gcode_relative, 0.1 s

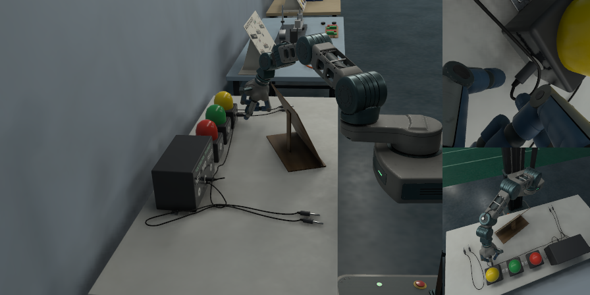R 585 -544 59, 39 -24 -89, -6 -97 24, 23, tips 0 -31 158, -24 0 99, 0 12 157, -21 0 125. Base. Camera 486 1364 833, 10 -89 -44, -99 -8 -6

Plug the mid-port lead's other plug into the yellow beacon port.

G91 G1 X-3.1 Y-3.3 Z8.2 A0.0 B0.0 C0.0 S22.9
